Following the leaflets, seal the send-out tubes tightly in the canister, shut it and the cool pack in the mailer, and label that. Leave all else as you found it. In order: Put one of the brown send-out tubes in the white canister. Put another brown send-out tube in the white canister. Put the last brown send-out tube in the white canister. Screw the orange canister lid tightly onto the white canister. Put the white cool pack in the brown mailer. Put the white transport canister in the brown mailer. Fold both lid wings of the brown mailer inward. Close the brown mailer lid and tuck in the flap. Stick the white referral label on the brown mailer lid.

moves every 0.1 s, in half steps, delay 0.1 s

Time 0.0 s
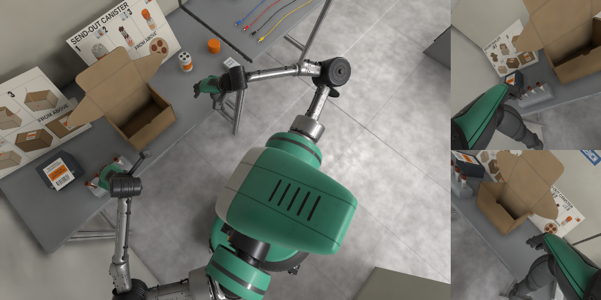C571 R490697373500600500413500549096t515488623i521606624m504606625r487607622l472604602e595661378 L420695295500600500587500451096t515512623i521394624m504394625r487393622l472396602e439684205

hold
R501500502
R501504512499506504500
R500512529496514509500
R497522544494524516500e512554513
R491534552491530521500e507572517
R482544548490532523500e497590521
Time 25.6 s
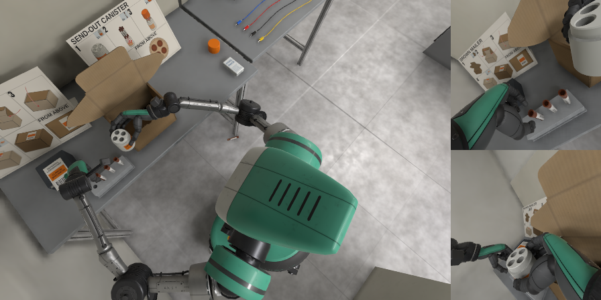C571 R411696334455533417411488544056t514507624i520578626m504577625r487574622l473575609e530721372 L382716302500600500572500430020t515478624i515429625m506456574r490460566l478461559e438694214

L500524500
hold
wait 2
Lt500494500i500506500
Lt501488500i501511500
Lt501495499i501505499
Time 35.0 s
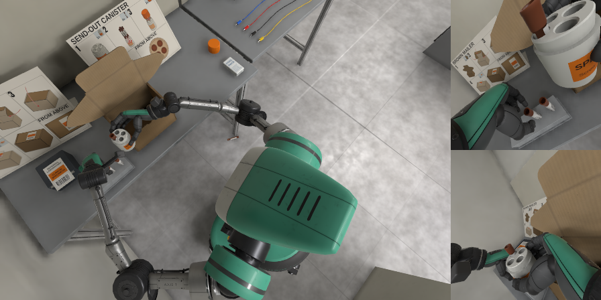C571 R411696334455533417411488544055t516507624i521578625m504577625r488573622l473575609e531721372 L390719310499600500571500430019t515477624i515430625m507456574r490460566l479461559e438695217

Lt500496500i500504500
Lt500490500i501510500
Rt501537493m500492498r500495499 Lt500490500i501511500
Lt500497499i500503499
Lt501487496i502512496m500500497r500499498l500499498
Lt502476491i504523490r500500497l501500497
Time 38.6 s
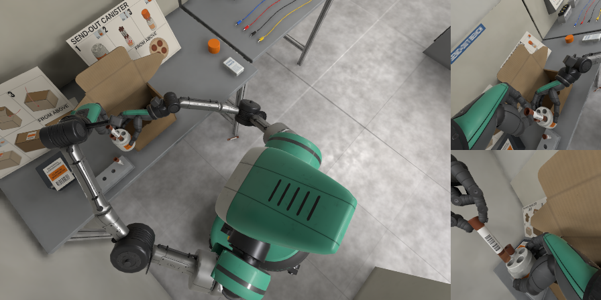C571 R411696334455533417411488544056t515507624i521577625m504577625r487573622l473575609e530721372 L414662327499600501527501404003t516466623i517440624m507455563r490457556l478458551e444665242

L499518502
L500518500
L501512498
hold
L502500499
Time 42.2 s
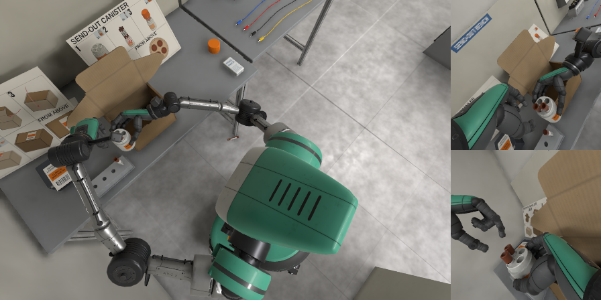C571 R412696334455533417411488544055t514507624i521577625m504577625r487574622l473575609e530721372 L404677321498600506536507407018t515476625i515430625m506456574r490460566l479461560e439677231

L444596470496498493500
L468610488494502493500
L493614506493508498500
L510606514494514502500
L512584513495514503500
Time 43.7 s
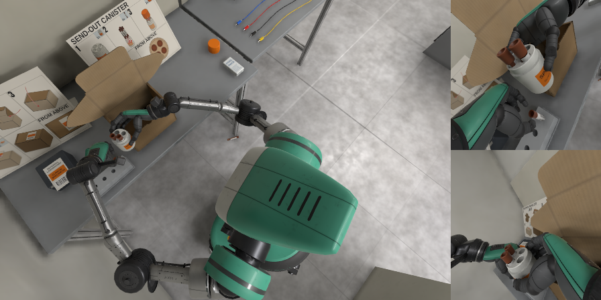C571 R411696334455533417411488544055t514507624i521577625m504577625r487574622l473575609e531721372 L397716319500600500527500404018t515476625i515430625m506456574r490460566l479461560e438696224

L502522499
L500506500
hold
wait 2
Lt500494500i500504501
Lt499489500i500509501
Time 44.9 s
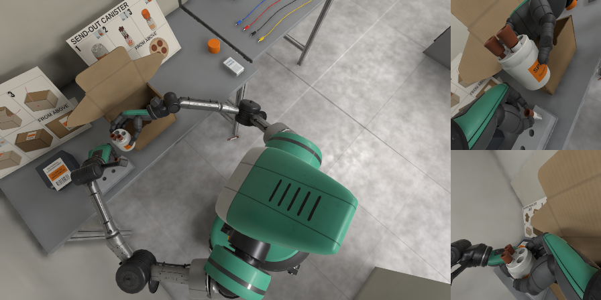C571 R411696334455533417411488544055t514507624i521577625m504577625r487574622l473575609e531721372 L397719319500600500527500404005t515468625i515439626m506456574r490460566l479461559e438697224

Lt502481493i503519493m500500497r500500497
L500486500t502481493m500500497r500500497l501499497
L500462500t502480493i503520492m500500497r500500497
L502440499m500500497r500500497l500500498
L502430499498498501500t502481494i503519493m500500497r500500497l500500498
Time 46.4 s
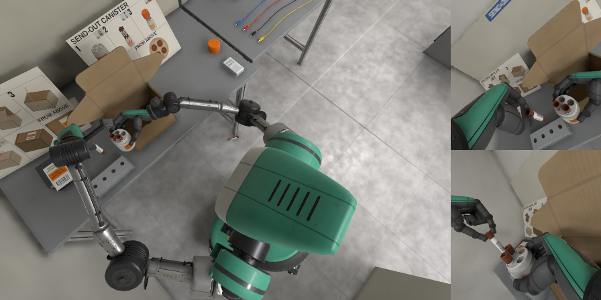C571 R411696334455533417411488544055t514507624i521577625m504577625r487574622l473575609e530721372 L400665319494600507578509438005t516467624i516439626m506455563r490457556l478458551e442666236

L548428576499450496500t502483495i503517494
L544464571492452492500t502483494
L531502552487462491500t502484495i502516495e581454592
L516526527488474493500t502485495i502515495e551480550
L504538507493486496500t501486496i501514495e509500512
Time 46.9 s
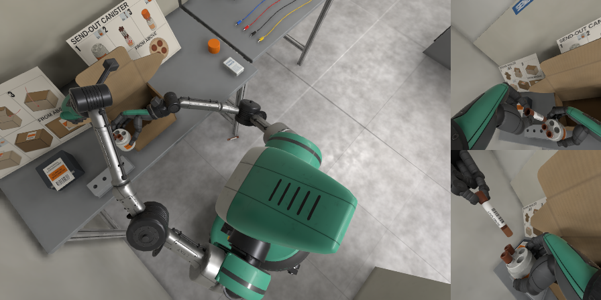C571 R412696335455533417411488544055t514507624i521577625m504577625r487574622l473575609e531721372 L409654334497600502596503472005t516467624i516439626m506455563r490457556l478458551e460652259

L499544498t501488496i501513495
L497536497t501489497i501512496
L499520498
Lt501487496i502513496
hold
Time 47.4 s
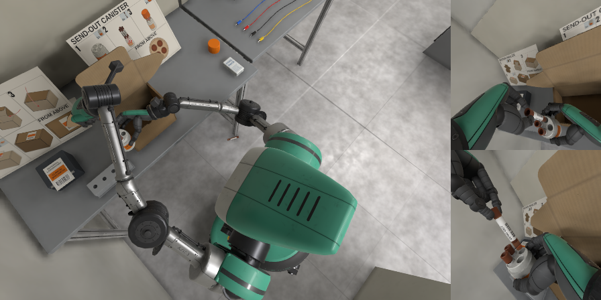C571 R411696334455533417411488544055t514507624i521577625m504577625r487574622l473575609e530721372 L409662334499600500597501475005t516467625i515439626m506455562r490457556l478458551e456655257

hold
L502500501
L502502501
L502502501
L502504499
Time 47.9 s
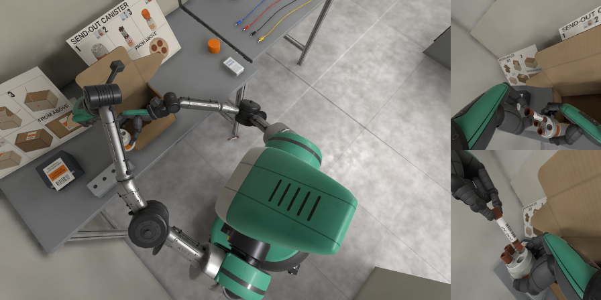C571 R411696334455533417411488544055t514507624i521577625m504577625r487574622l473575609e531721372 L410662335499600500597501475005t516467624i515439626m506455562r490457556l478458551e456655257

L502508499
L502514499
hold
hold
hold
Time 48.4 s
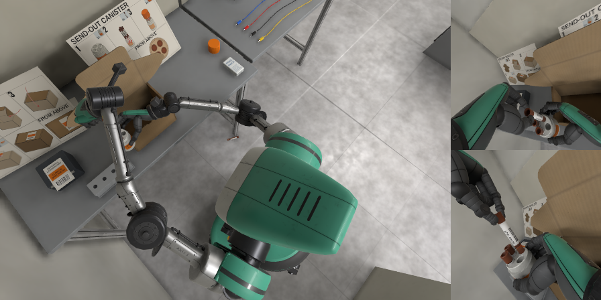C571 R411696334455533417411488544055t514507624i521577625m504577625r487574622l473575609e531721372 L410664335499600500597501475005t516467624i515439626m506455562r490457556l478458551e455657256

hold
hold
L501520496
L500542494
L498562492
L499564496
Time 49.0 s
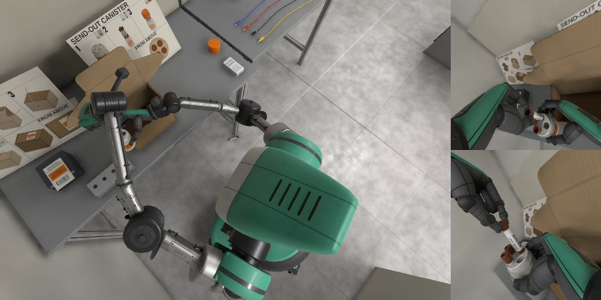C571 R411696334455533417411488544055t514507624i521577625m504577625r487574622l473575609e531721372 L410671334498600500597502475005t516467624i515439626m506455562r490457556l478458551e451661253

L499560498
L502550499499500498500
Rt503537493m500493499r500494499 L502530499t500488496i502512496
hold
hold
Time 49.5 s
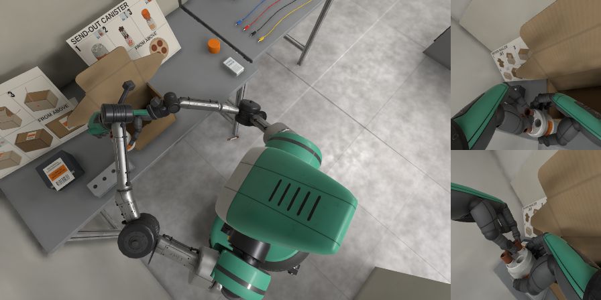C571 R411696334455533417411488544056t515507624i521577625m504577625r487573622l473575609e531721372 L410682334499600500597501475005t515467624i515439626m506455562r490457556l478458551e447667250

Lt500487496i502514495
hold
Lt500493498i501508498
Lt501500500i500500501
Lt500501500i500499500
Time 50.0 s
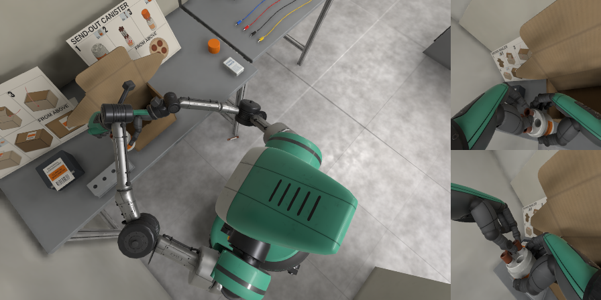C571 R411696334455533417411488544056t515507624i521577625m504577625r487573622l473575609e531721372 L410682334499600500597501475006t515467624i515438626m506455562r490457556l478458551e447667250

Lt500502500i500499500
Lt500502500i500499499
Lt500503500i500498500
Lt500508500i500492499m500501504r500501504l500501501
Ll501502505
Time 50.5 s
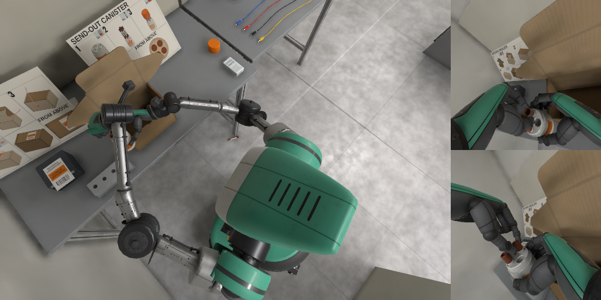C571 R411696334455533417411488544056t515507624i521577625m504577625r487573622l473575609e531721372 L410682334499600499597501475012t515472624i515434626m506455563r490457557l478459551e447667250

Li500496500m500501508r500503504l500501504
Lm500501507r500501505l500501503
L500486500m500500506r500501505l500500502
L500464500m500500502
Re500500500 L501444498500502500500m500500502l500500502e517466508
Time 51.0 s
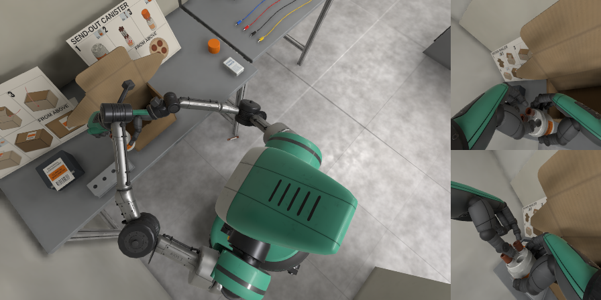C571 R411696334455533417411488544056t515507624i521577625m504577625r487573622l473575609e531721372 L409679334499600500597501475019t515477624i515430626m506457573r490460564l478460557e448666251

L502440491500506500500r500500502e515464502
L503452472499510498500l500500502
L506476445499514496500l501501502
L506502414497516495500
L507522388497518495500
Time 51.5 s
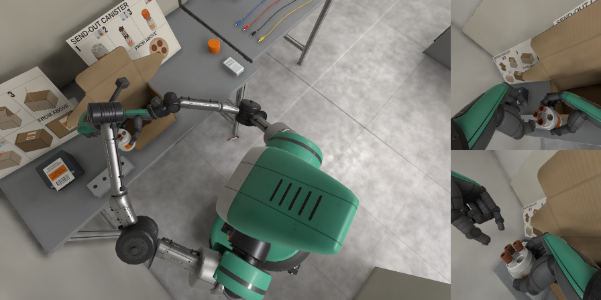C571 R412696335455533417411488544056t515507624i521577625m504577625r487573622l473575609e531721372 L411670327501600499595499468019t515477624i515430626m506457574r490460566l479461559e448661247

R499486498 L510534375496518493500
R502464499 L511542371498518492500e470546365
R512446513502502501500 L513542372496518493500
R526444536506506500500 L513542370496518493500
R543452567507508502500t501537493i501479495m501492498 L513536372496518493500
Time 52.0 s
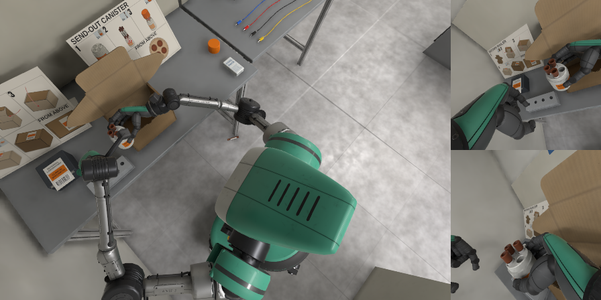C571 R413688337453534419412487545056t515507624i521577625m504577625r487573622l473575609e530718375 L414680293505600496588494453019t515477624i515430626m506457574r491460566l479461560e439674211

R562466593506508500500 L513536370496520493500
R573480611504510499500 L512530377496520493500
R579490617502512499500e586488535 L510526385496520493500
R579502617501512498500 L510520406496516493500
R581510617501514496500 L506514432497512495500
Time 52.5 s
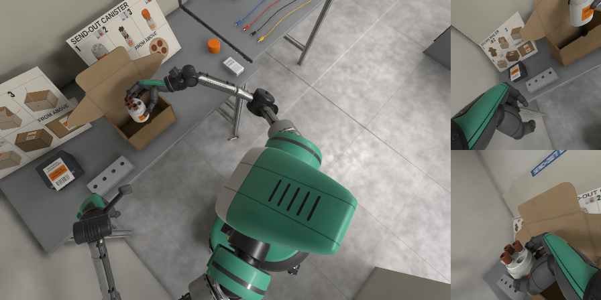C571 R430683364446537425417486553056t514507624i522577625m505577625r487574622l473575609e549715383 L417687264509599493579488439019t515477624i515430626m506457574r491460566l479461560e448682183

R579522615501514496500 L504508460
R575532616499516496500 L502502483
R571544616498516494500 L501500496499500498500
R566552615498516494500
R559562612498516494500t503538493i499480496m499492498 L500500500
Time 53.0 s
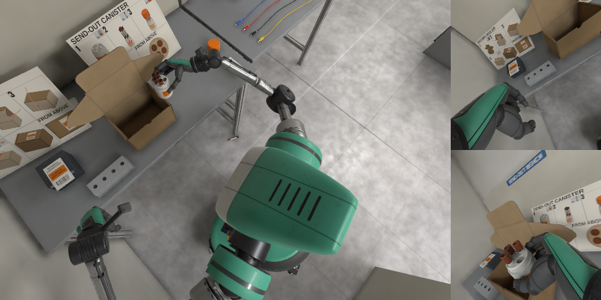C571 R447690390438539432423489563056t514507624i522577625m505577625r487574622l473575609e566714385 L417688259510599491577486437019t515477624i515430626m506457574r491460566l479461560e450683179

R553570610499518496500e548502495
R544576610499518496500e533508493
R538580610498516499500e514520490
R533584605497514503500e494530487
R525592599497514505500
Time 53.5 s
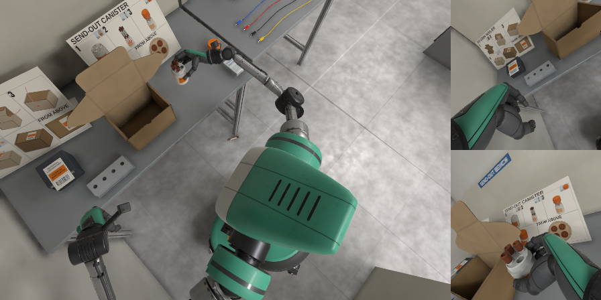C571 R459710421429539441434491574056t515507624i522577625m504577625r487574622l473575609e575718383 L417688259511599491577486437019t515477624i515430626m506457574r491460566l479461560e450683179

R518586580498512507500
R510576551496510509500
R505558526498506509500
R503542510499504504500
R501528502
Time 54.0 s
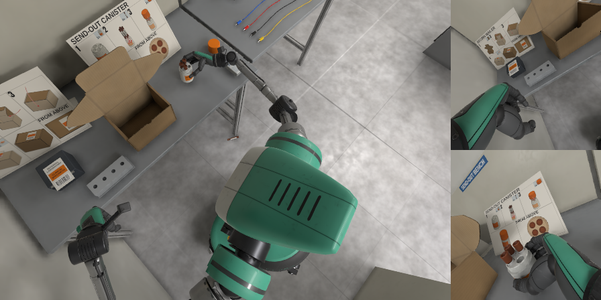C571 R462728433423533446439489579056t515507624i522577625m504577625r487574622l473575609e570726379 L417688259511599491577486437019t515477624i515430626m506457574r491460566l479461560e450683179

R499526498
R499522498
hold
R500502500
hold
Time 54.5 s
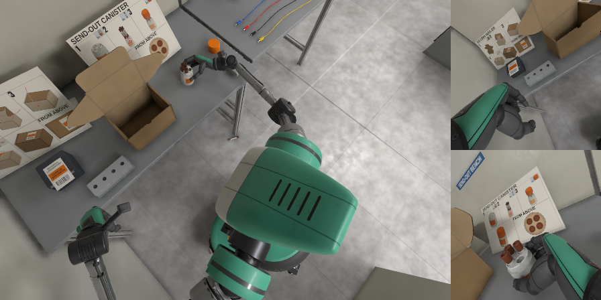C571 R462732433423533446440489579056t515507624i522577625m504577625r487574622l473575609e570728378 L417688259511599491577486437019t515477624i515430626m506457574r491460566l479461560e450683179

hold
R499504498
R500508500
hold
R502506499
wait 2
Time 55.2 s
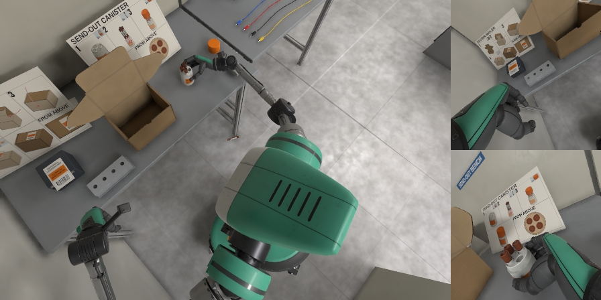C571 R462733433423533446440489579055t516507624i522578626m504577625r487573622l473575609e569728378 L417688259511599491577486437019t515477624i515430626m506457574r491460566l479461560e450683179

Rt501528496i499484497m500494498r500495499 L498522499t500502500i500498500
Rt500510500i500494500m500498500r500498500 L495548497499498498500t500508500i500492500
R500504500t500499500i500501500m500501500r500501500l500501500 L492584494497494497500t500513500i500487500
R502502501i500501500m500501500r500502500l500502500 L490608492497492495500t500516500i500484500
R518492512t499499500i500502500m500502500r500502500l500503500 L489628491497490495500t500517500i500483500
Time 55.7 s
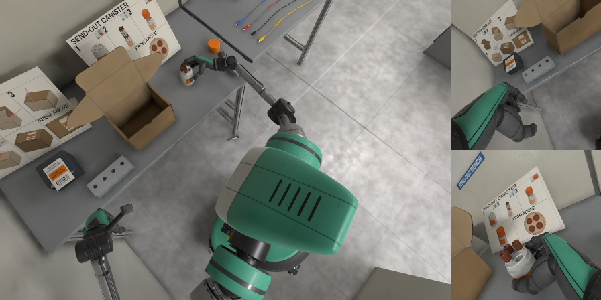C571 R462733433423533446440489579059t517505624i522580626m504579626r487575622l473575609e569729378 L416703258513599490578484440037t515489625i515417626m506457574r491460566l479461560e453687175

R535480524t499498500i500502500m500502500r500502500l500503500 L489632489498490494500t500518500i500483499
R549470535t499496500i500506500m500506500r500507500l500507500 L489634489498490494500t500517499i500484498e522514475
R553468535t499494500i499510500m500511500r500514500l500514499 L491632490498490494500t500512498i500489498
R554466537501498498500t499491500i499514500m500515500r500519500l500517497 L492632488497490495500
R551466530505494495500t499495500 L498634484497490495500
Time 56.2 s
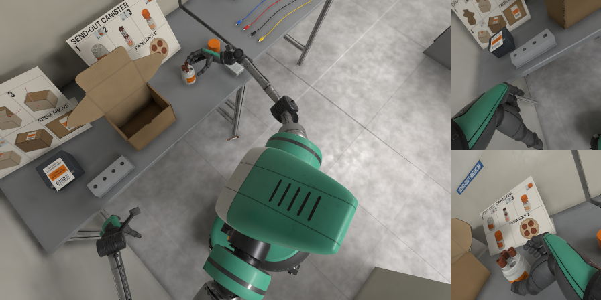C571 R473727441423534446440489579078t515498624i521591626m504591626r487590622l472591608e573724380 L414737255520597489582478447071t515512623i515395624m506457574r491460566l479461560e458692169

R553462504511486489500l500506498 L503634481497490495500
R555460473516480483500t500501500e547460512 L510632477499490496500
R554458432521474480500t500501500e575458502 L517630473499490496500
R553456399523472477500e591458492 L525630468497490495500
R550458377522470475500e587468483 L530628467497490495500
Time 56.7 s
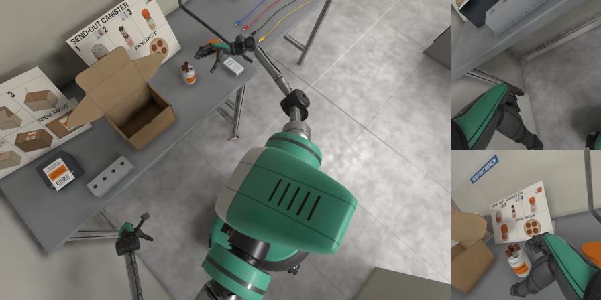C571 R485718434436550441428488568085t515497624i521596626m504596626r487597622l472596607e582717382 L416767250525596489585473454072t515512623i515395624m506457574r491460566l479461560e460696168

R548458371522470475500e565482480 L536624465497490495500
R550460372524468475500 L540622462498490494500
R552456376524468475500 L541622462498490494500
R551458391524470475500 L542622457497490497500
R547462406520474476500 L543622459497490497500
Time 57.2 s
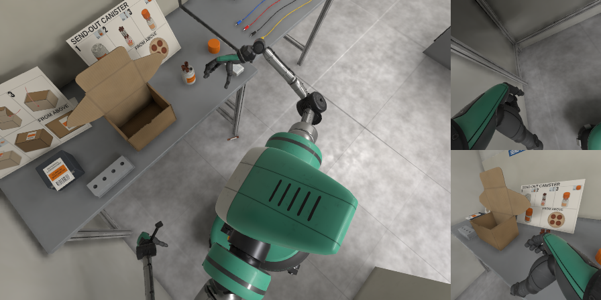C571 R500708401467575442410494544085t515497624i521596626m504596626r487597622l472596607e599714376 L427801240531594488587466463072t515513623i515395624m506457574r491460566l479461560e461704168

R536472432516478481500 L543620459497490495500e496536516
R525480454509484487500 L543622461497490495500
R512490476 L541620460497490495500
L543620461497490495500
R501500498500498500500 L541618460497490497500
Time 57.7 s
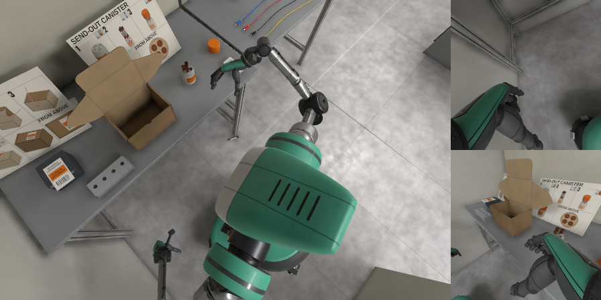C571 R506704390481582446406500534085t515497624i521596626m504596626r487597622l472596607e599713377 L437829231537592488587461470072t515513623i515395624m506457574r491460566l479461560e461712172

L540612462497490497500
L531586471499492496500
L522558482499494498500
L511536489
L510526491498498501500
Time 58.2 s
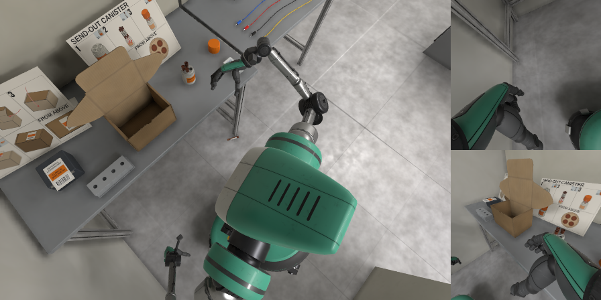C571 R506704390481582446406500533085t515497624i521596626m504596626r487597622l472596607e599713377 L445852223541591490588458477072t515513623i515395624m506457574r491460566l479461560e464727179

hold
L501504498
hold
R500498500
hold
R500502500 L502504499
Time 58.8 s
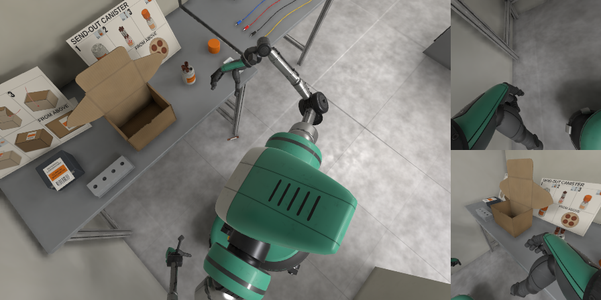C571 R506704390481582446406500533085t515497624i521596626m504596626r487597622l472596607e599713377 L446853223541591489588458478072t515513623i515395624m506457574r491460566l479461560e464728179

R498514501e492522500 L502514499e505516497
R498530501e482548503 L504528499499500498500e510536491
R496546501499500498500e474570505 L504542499e512552484
R497554503e474580503 L501552498e513560486
R496558501e475580500 L501558498500500500500e512564491
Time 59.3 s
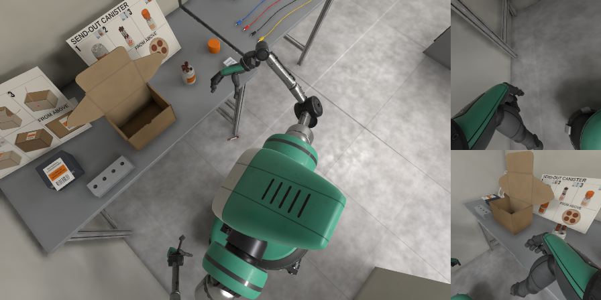C571 R505712390482582446406501533085t515497624i521596626m504596626r487597622l472596607e595725377 L447862222542590489587457478072t515513623i515395624m506457574r491460566l479461560e467737178

R500554500e478576502 L501556498e509560494
R500548500e480570503 L502550499e504556493
R500546500498500499500e481566505 L499544498500500500500e502550491
R500542500e481560507 L500540500e499546490
R500542500e481560507 L500542500e500548492
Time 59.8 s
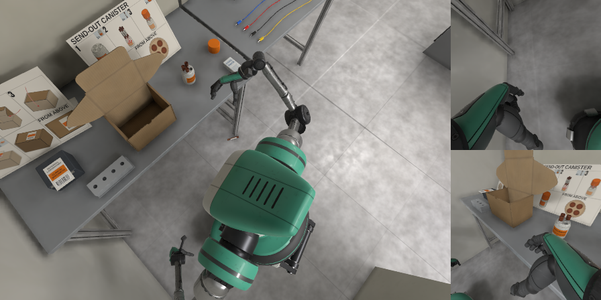C571 R505725391482582445406502533085t515497624i521596626m504596626r487597622l472596607e590742377 L447874222542590489587456478072t515513623i515395624m506457574r491460566l479461560e468751176

R500542500e481562507 L502544499e500548492
R500542500e481562507 L500544500e498548492
R500540500e482560509 L500540500e497546490
R500542500e482562509 L498540501e497546490
R502542499e480564510 L498542501e498548492
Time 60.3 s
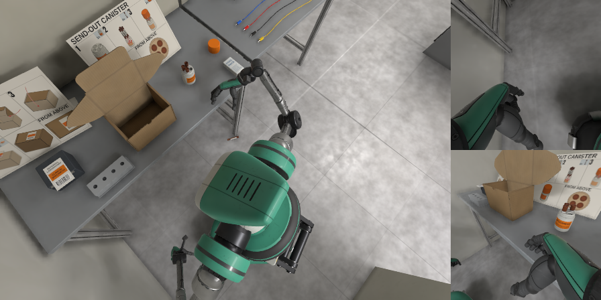C571 R505736391482582445406502533085t515497624i521596626m504596626r487597622l472596607e586758379 L447885222542590489587456478072t515513623i515395624m506457574r491460566l479461560e467763174

R502540499500500500500e480564510 L496542501e498548492
R501534498501500502500e478560512 L496536501501500502500e499546490
R501534496e478556516 L497528503e496538486
R501530496497498497500r497499501e483540513 L493514504501500502500e499524490
R499524496r494498502e491518506 L493502504e504510493
